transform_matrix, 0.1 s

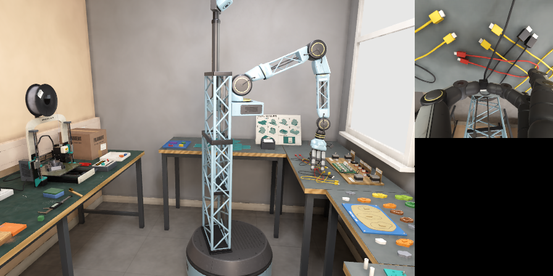R 536 -128 61, -15 4 -99, -27 -96 0, 11, tips 0 -19 157, 30 101 174, 0 15 159, -30 96 176. Base. Camera -506 -1774 635, 19 96 -21, 98 -19 0
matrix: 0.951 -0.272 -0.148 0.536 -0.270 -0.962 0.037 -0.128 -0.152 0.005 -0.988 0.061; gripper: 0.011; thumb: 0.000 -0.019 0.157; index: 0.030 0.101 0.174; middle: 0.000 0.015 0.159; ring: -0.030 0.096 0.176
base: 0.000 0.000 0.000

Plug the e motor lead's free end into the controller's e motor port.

matrix: 0.971 -0.181 -0.154 0.521 -0.183 -0.983 0.000 -0.171 -0.151 0.028 -0.988 0.084; gripper: 0.000; thumb: 0.000 -0.011 0.153; index: 0.030 0.100 0.174; middle: 0.000 0.004 0.153
